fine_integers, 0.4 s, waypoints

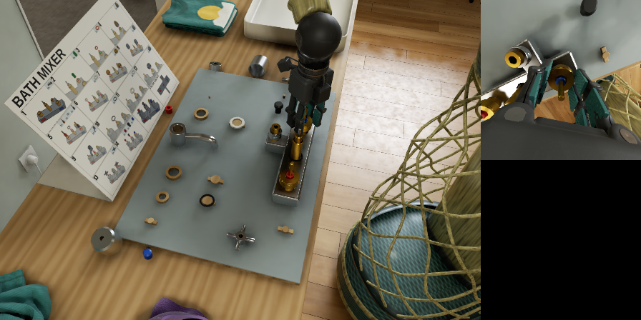R 497 -166 86, -1 0 -100, -96 -27 1, 40. Camera 845 462 797, -18 -60 -78, -96 29 0
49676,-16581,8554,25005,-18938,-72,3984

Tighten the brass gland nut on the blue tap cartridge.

49620,-16681,8531,25062,-18849,40,5002
